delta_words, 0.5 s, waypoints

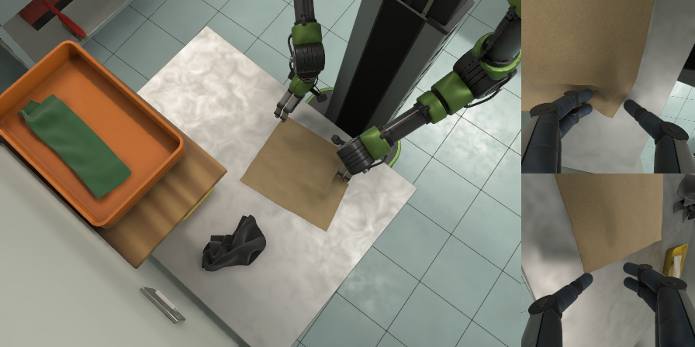R 71 1262 567, -37 82 -43, -51 -57 -64, 42, tips 0 -30 146, 12 29 146, -12 29 146. L 261 1302 408, -4 100 -6, 57 7 82, 43, tips 0 31 145, 12 -29 147, -12 -30 147. Base. Camera 2141, 0 96 28, 100 0 0

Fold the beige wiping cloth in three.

R left 2 up 4 near 5 tipaway 8 ccw 1 tipright 6 open 1t500500500i500500500m500500500 L right 5 away 7 open 1t500500500i500500500m500499500 B500500500
